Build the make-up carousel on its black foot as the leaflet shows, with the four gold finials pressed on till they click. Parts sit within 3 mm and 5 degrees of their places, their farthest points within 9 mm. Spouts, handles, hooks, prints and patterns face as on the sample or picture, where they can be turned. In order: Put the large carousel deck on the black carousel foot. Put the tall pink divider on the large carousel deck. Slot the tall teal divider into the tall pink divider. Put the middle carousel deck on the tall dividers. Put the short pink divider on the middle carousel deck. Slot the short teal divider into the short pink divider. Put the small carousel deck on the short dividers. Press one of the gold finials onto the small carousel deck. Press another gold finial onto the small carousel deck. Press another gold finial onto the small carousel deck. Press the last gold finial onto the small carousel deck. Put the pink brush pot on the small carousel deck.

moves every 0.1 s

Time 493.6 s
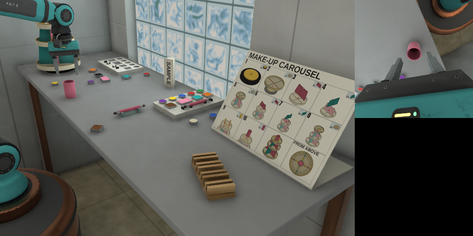C525 R387603570500600499405499469062

hold
R499499500
hold
hold
R499507500501500500500
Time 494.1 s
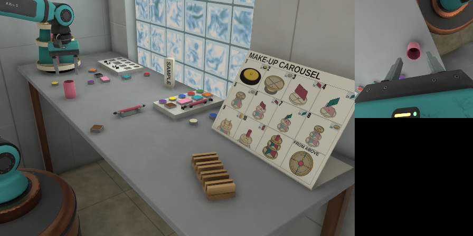C525 R387603570500600499405499469062

R499515500
R499523500
R499525500501500499500
R499524500
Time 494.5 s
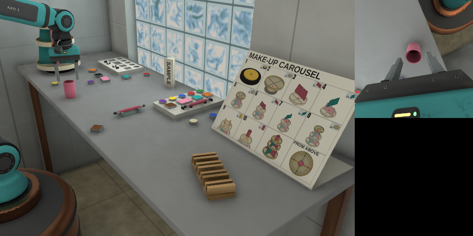C525 R387610570500600499405500469062

R499522500
R500514499
R500507499
hold
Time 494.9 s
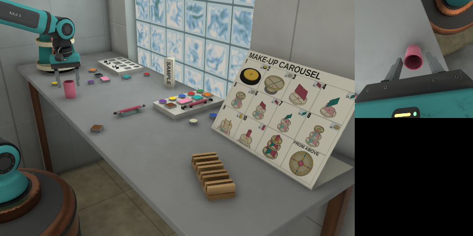C525 R387616570500600500405500469062

hold
R500499500500500500495
hold
R499499499500500500495
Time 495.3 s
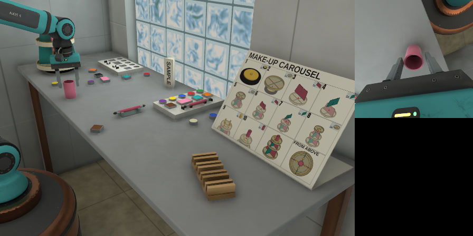C525 R387616570500600500405500469053

R499499499
R499499499500500500495
hold
R500499499500500500495
